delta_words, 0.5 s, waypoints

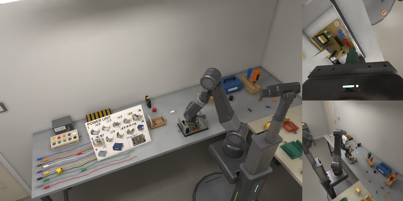R 204 1426 1215, 0 100 0, -9 0 -100, 0. Base. Camera 1470, -5 67 74, 100 8 0

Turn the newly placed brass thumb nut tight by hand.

R down 6 away 1 cw 69 open 1 B500500500
